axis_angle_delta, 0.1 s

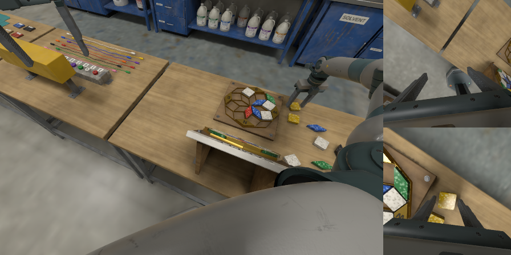R 495 -780 26, 0 1 -100, -35 -94 -1, 70. L 621 173 469, 0 0 -100, 0 -100 0, 128. Base. Head -20 57. Camera 122 -27 735, 51 -19 -84, -34 -94 0

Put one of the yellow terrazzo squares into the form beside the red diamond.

right position: 0.0 0.0 -0.2; rotation: -0.42 -0.57 0.71 0.2
left position: 0.0 0.0 0.0
base: 0.0 0.0 0.0
head: 0.1 -0.1
